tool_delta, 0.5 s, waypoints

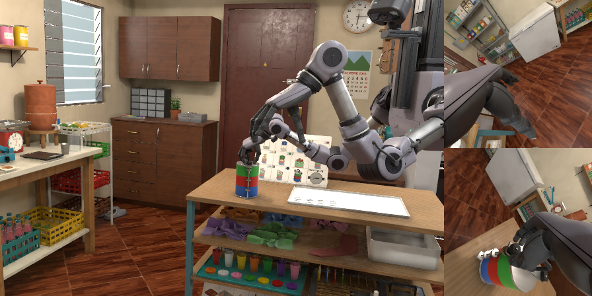R 145 390 1838, 0 96 26, -100 0 -2, 30, tips 15 24 124, 22 69 126, 5 68 125, -12 43 56, -28 40 51. L 144 143 971, 0 100 0, 100 0 1, 96, tips 15 12 123, 26 -105 124, 5 -106 125, -16 -106 122, -40 -102 103. Base. Camera 1357, 1 18 98, 100 -4 0

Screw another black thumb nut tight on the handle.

R498498501465501371501t500500500i500502500m500501500r500497509l500498508 L500500500 B500500500
